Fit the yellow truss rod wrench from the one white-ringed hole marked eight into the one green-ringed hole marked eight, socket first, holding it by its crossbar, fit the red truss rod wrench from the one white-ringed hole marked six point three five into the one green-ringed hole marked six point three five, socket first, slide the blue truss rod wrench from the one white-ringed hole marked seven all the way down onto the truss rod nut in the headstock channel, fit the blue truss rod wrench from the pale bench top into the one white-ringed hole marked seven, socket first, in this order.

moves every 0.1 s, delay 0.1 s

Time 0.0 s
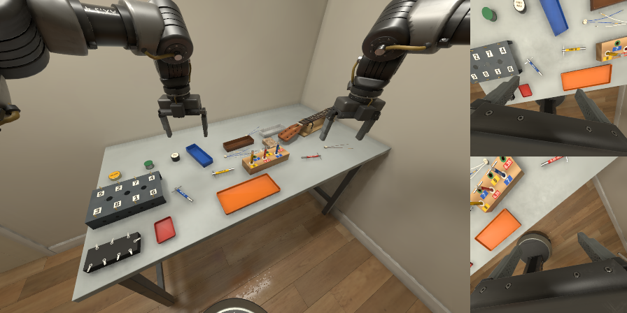C541 R585570356500600500600500503110e607495297 L460571360500600500600500502110e426496307

hold
R500498500 L500498500
R500494500e500494500 L500494500e500494500
R500488500e500488500 L500488500e500488500
R500482499e501482500 L500482500e499482500
R500478499e500479500 L499478499e500478500
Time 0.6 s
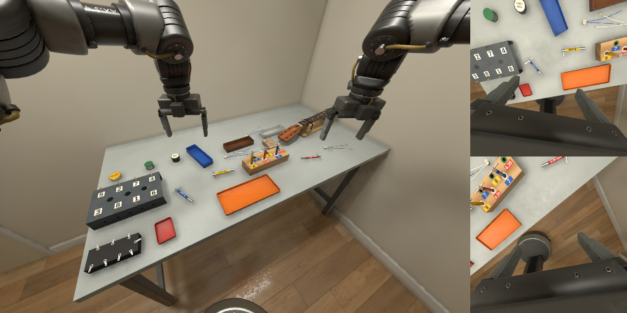C541 R585570356500600500600500502110e607494297 L460571361500600500600500502110e426495307

R500473500e498475499 L500473499e501475499
R500472500e498475499 L500472500e502475498
R500474500e499476499 L500474500e501476499
R499477500e500477500 L500477500e500478500
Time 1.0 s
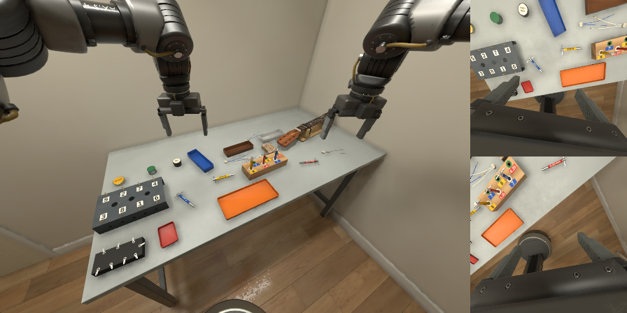C541 R585568356500600500600500502110e607493297 L460569361500600500600500502110e427494306

R500478500e500477500 L500478500e500478501
R500477500e500477500 L500478500e500477500
R500476500e500477500 L500477499e500476500
R499476499e500477500 L500476499e500477500
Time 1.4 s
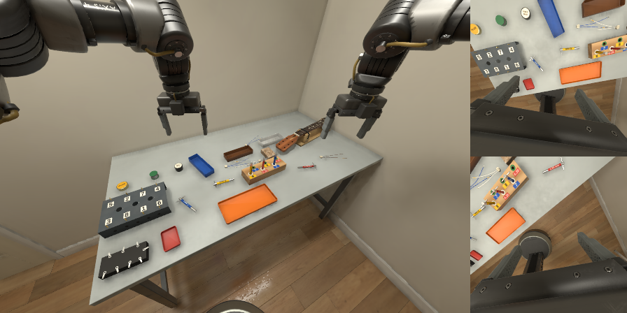C541 R585568356500600500600500502110e607493297 L460569361500600500600500502110e427494306

R500478499e501478500 L500477500e499478500
R500479500e501478500 L500478500e500478500
R500479500e500478500 L500479500e500478500
R500477500e499477500 L500477500e500477500
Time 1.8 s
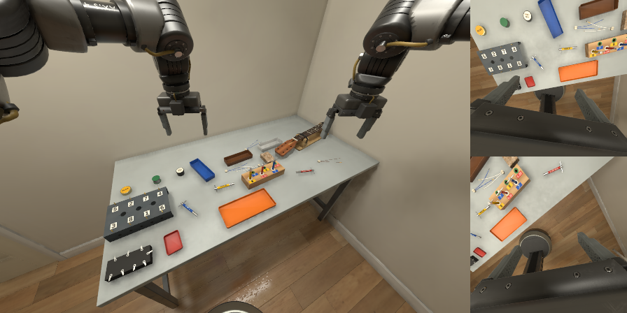C541 R585569356500600500600500502110e607494297 L460569361500600500600500502110e427494306

R500476500e500477500 L500476500e500477500
R500477500e500478500 L500477499e500477500
R500478499e500478500 L500478499e500478500
R500479499e500478500 L500479500e499478500
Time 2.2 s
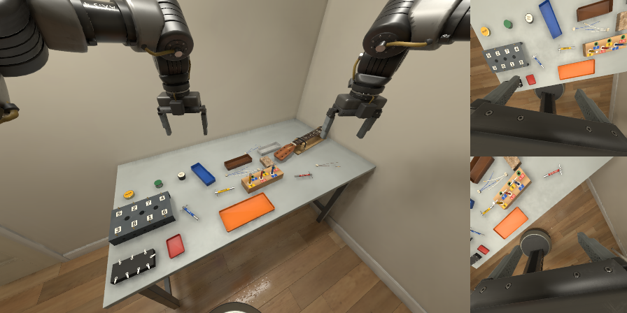C541 R585569356500600500600500503110e607493297 L460569360500600500600500502110e427494306

R500480500e501479500 L500480500e499479501
R500484500e502481501 L499485500e497481502
R500489500e502487501 L499490500e498487502
hold
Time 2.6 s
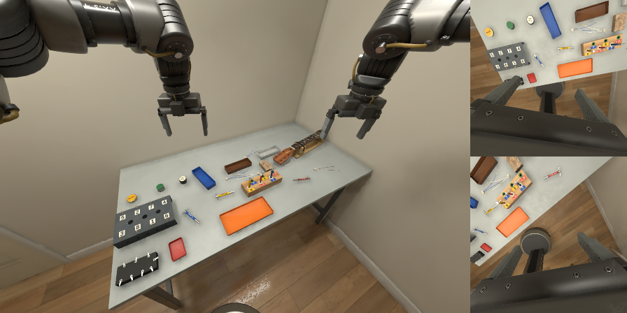C541 R585570356500600500600500502110e607495297 L460571360500600500600500502110e426495307

hold
L500499500
B501500497
B502500488
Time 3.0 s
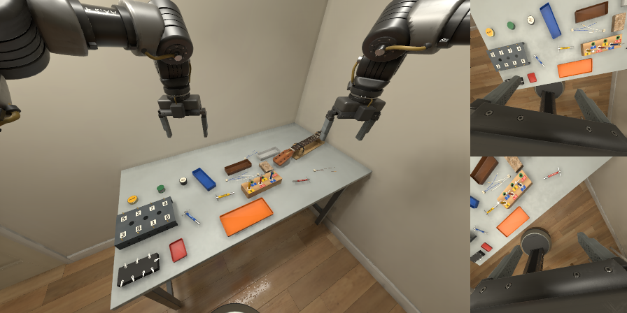C541 R585570356500600500600500503110e608495297 L460571360500600500600500502110e426496307

B504500476
L502499501 B506500465
R503501500 L504499501 B507500455
R503501500 B509500444
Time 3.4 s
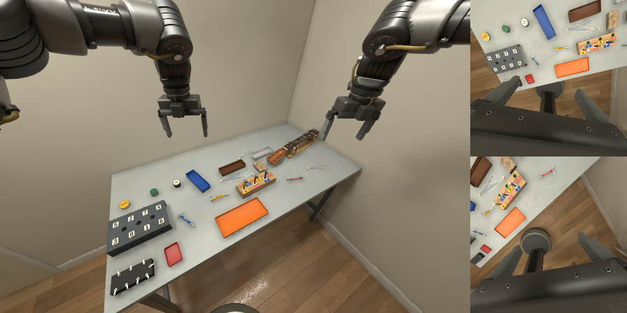C541 R586570356500600500600500502110e610495296 L460571361500600500600500502110e429496309

L503500500 B511499436
R502499499 B512499429
B512499425
B513499423
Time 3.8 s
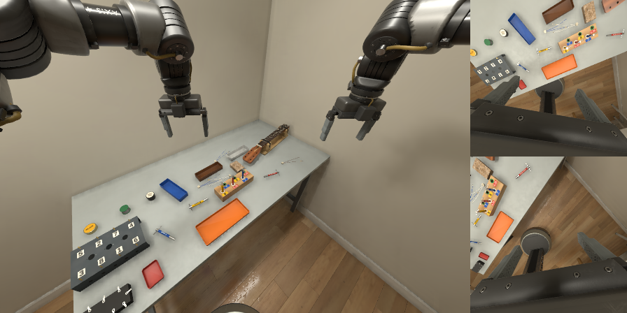C541 R586570355500600500600500502110e610495294 L460571361500600500600500502110e429496309

B513499421
B513499420
B513499423
B513499428
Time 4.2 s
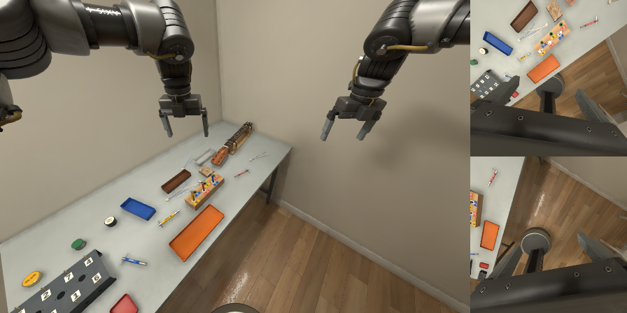C541 R586570355500600500600500502110e610495294 L460571361500600500600500502110e429496309

B511499433
B510499441
B508499450
R498499499 B507500460
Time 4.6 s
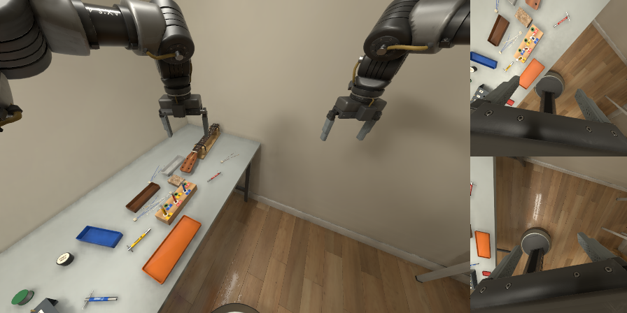C541 R586570355500600500600500503110e607495297 L460571361500600500600500502110e426496307

L498499499 B505500471
R497499500 B503500483
L496500499 B501500494
R497499500 B501500506
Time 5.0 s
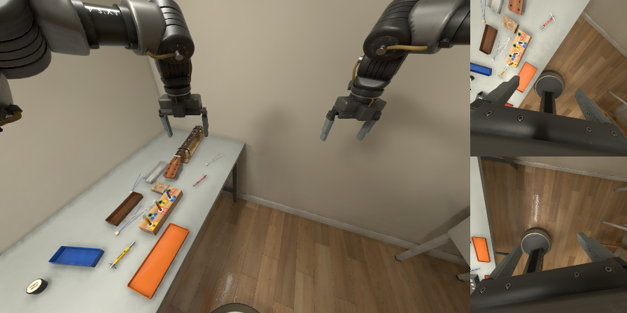C541 R585570355500600500600500503110e607495297 L460571361500600500600500502110e426496307

B502500517
B503500527
R498500501 B505500537
L498501501 B506500546
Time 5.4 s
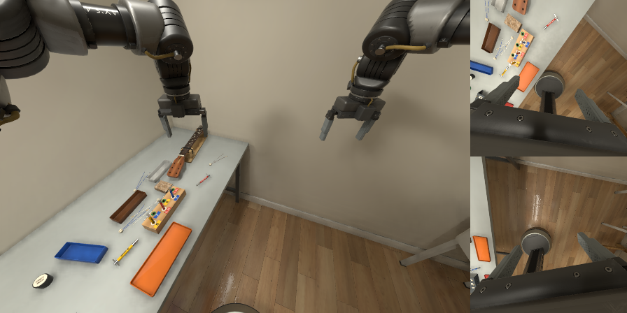C541 R585570356500600500600500502110e606495300 L460571361500600500600500502110e424496306

B507500554
R498499501 L497500500 B508500561
R498499500 B510500569
B510500574
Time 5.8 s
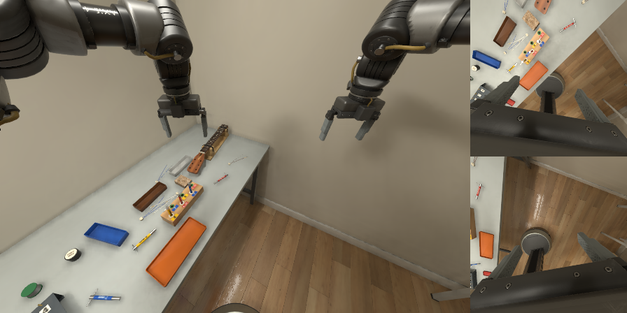C541 R585570356500600500600500502110e604495301 L459571360500600500600500502110e423496305

R498500500 B511500578
B511501580
B512501584
B511501581
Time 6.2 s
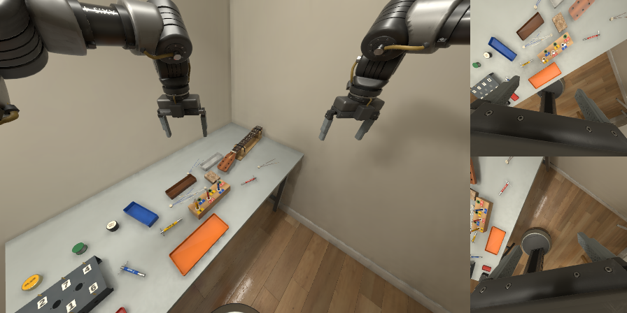C541 R585570356500600500600500503110e604495301 L459571360500600500600500502110e423496305

R499499499 L499499498 B511501581
B511501580
B510501575
B509501570
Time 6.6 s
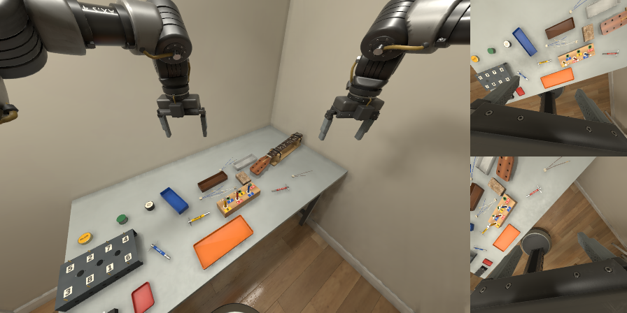C541 R585570356500600500600500503110e605495301 L459571360500600500600500502110e423496305

B509500564
B508500556
R502499499 B507500549
L502500499 B506500540
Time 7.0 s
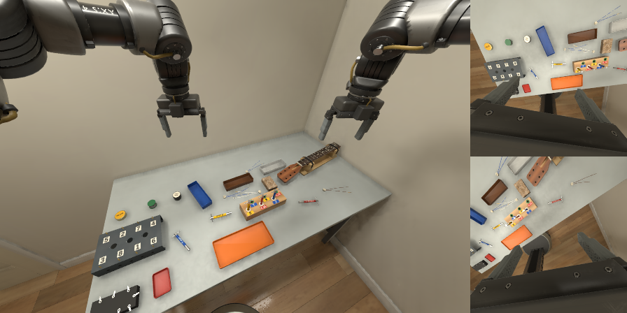C541 R585570356500600500600500503110e606495299 L459571360500600500600500502110e424496305

R502500498 B504500530
L502500500 B503500520
R502500498 B501500510
L503499499
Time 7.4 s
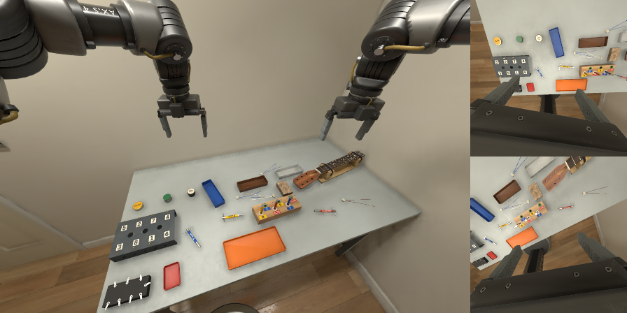C541 R585570356500600500600500503110e608495297 L460571360500600500600500502110e426496306

L502499499
hold
hold
hold
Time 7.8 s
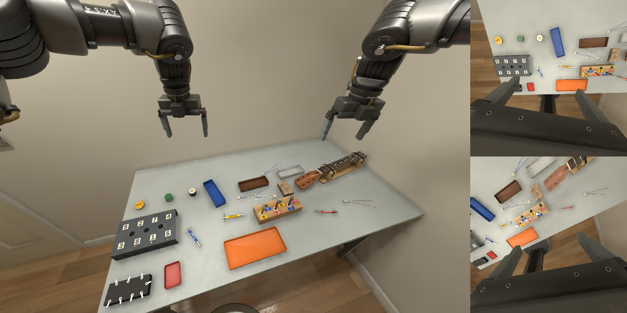C541 R585570356500600500600500502110e607495298 L460571360500600500600500502110e426496307

hold
hold
hold
hold
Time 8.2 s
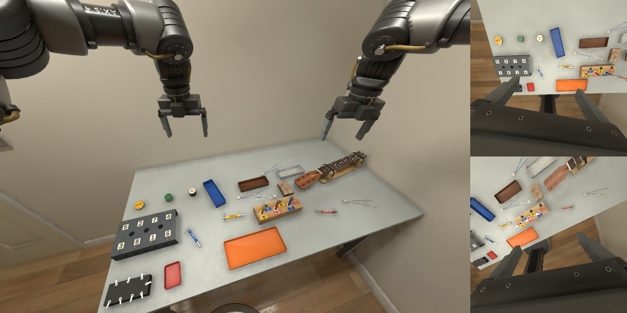C541 R585570356500600500600500502110e607495297 L460571360500600500600500502110e426496307

R498504502500499499500
R495513505501498498500
R490526510502496496500
R485538513503494494500e494522521
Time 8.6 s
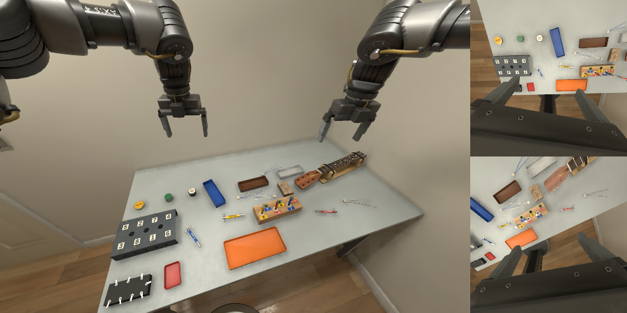C541 R584575358503600501600497505110e606498300 L460571360500600500600500502110e426496307

R478549516504491494500e491530527
R471558517505490495500e490537530
R463564516507490496500e488543531
R455569512508489498500e487549531
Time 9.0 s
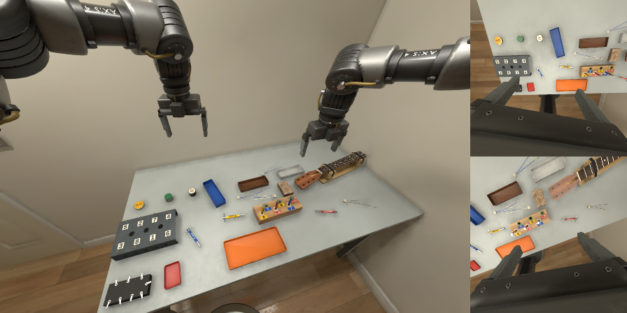C541 R570601365510599510597488519110e602512312 L460571360500600500600500502110e426496307

R449569507509489501500e487553528
R444567501510491504500e488556524
R442561496510493507500e490557519
R443554491509494509500e489555515
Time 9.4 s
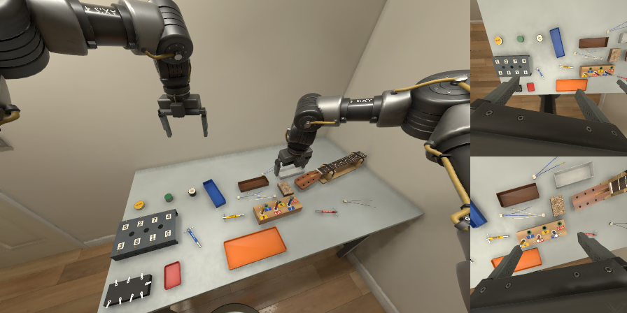C541 R551624365505598521595489528110e596533322 L460571360500600500600500502110e426496307

R448544488508496509500e491549510
R454535487507498509500e493543506
R463526488506499508500e495536504
R474517491505500506500e498526502
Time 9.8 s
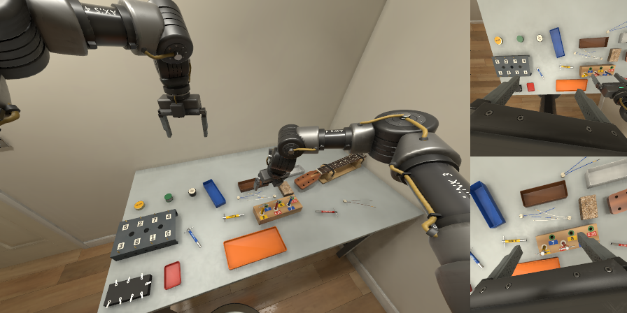C541 R533639360493595530595497531110e592551325 L460571360500600500600500502110e426496307

R485509494503500504500
R494503498
hold
hold
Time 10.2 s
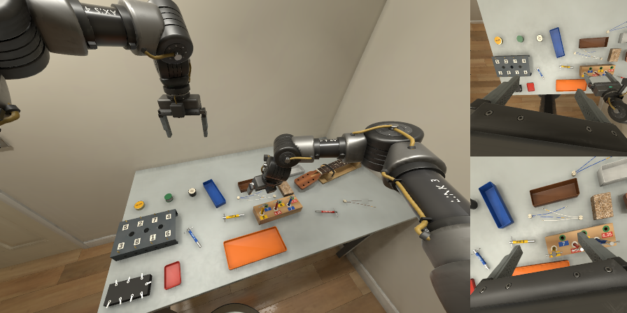C541 R529642359489594533595500531110e592555325 L460571360500600500600500502110e426496307

R501500499499500500460
R501502497497500499460
R502506495495500498460
R503512490491500497464
R505517486487500496500
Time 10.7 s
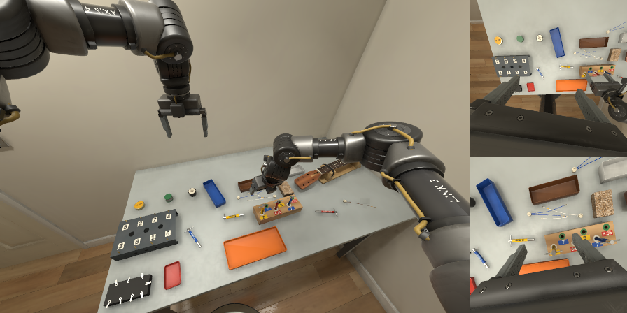C541 R529643358491596528595500531076e590556326 L460571360500600500600500502110e426496307

R505520484485500495500
R505522483484500495500
R505522485486500496500
R504521488489500497500
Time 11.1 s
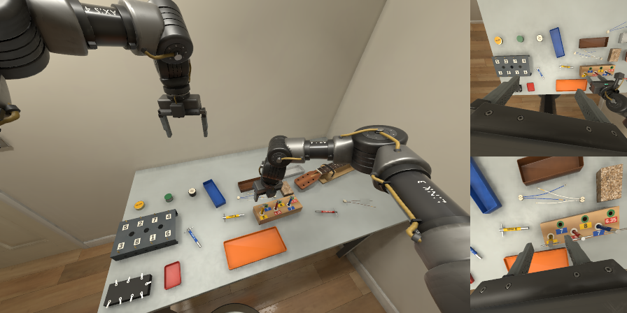C541 R531652351497600508595500531062e585560327 L460571360500600500600500502110e426496307

R503520493494500498500
R501518497
R500514499499500499500
R500509500
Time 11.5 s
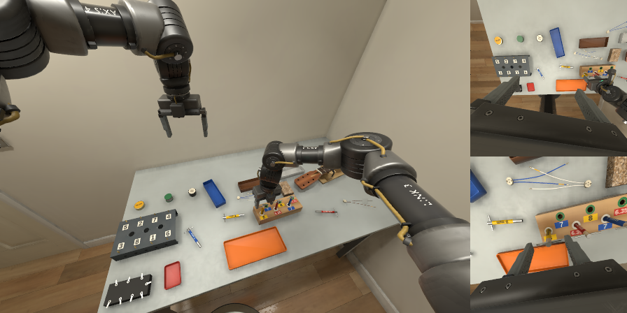C541 R532660349500600500595500531062e582565327 L460571360500600500600500502110e426496307

R500504500
hold
hold
R500500500500500500476
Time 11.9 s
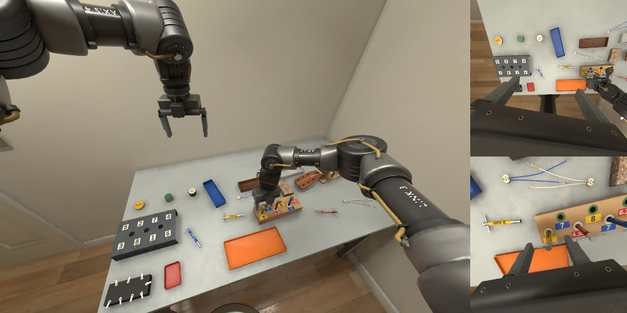C541 R532661349500600500595500531062e582566327 L460571360500600500600500502110e426496307

hold
hold
hold
hold
hold
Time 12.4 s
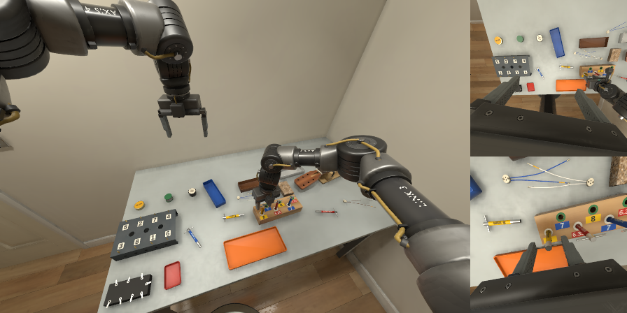C541 R532661349500600500595500531049e582566327 L460571360500600500600500502110e426496307

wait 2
R500495499
R500488499
R500480500
R500474500e504481501
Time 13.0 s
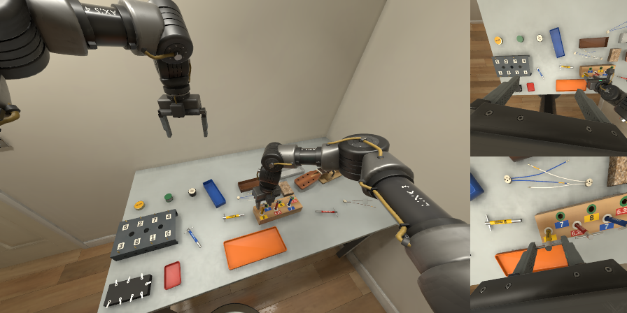C541 R532657349500600500595500531049e582563327 L460571360500600500600500502110e426496307

R501475501e505479500
R504479502
R512487507500500500500
R521493514
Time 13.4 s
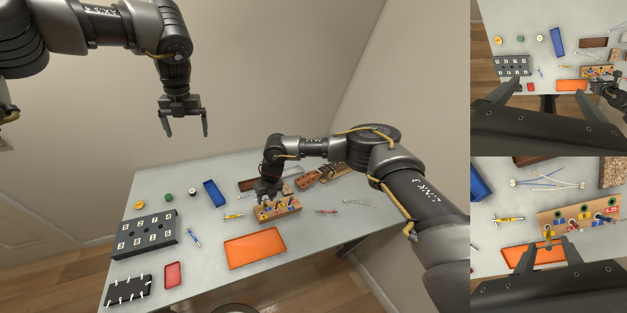C541 R534648350500600500595500531049e585556327 L460571360500600500600500502110e426496307

R532500521
R538503525
R539505526
R537505524501500500500
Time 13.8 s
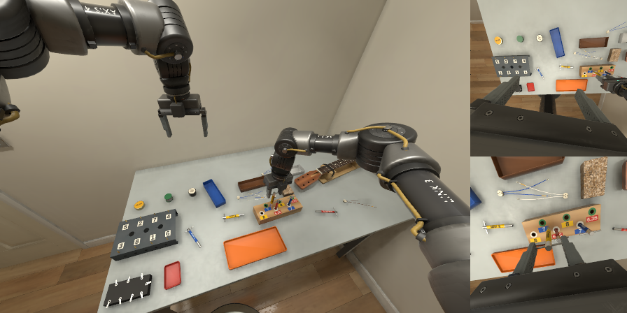C541 R548649359500600500595500531049e591556325 L460571360500600500600500502110e426496307

R529504519
R519502513
R509501506
hold
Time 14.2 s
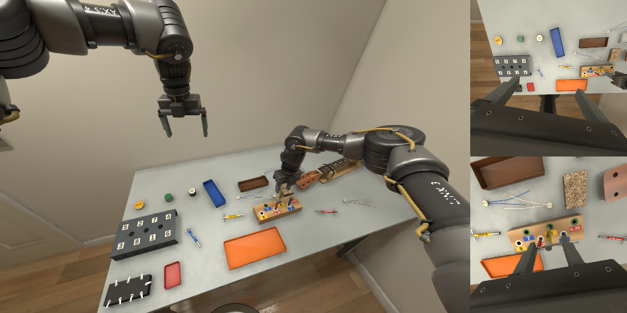C541 R557651365500600500595500531049e594557324 L460571360500600500600500502110e426496307

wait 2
R500500500
R500502500499500500500
R500504500
R500506500
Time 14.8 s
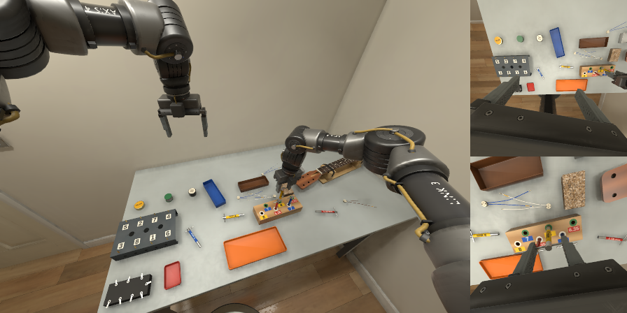C541 R557651365500600500595500531049e594558324 L460571360500600500600500502110e426496307

R500508500
R500510500
R500513500
R499515500e495506501
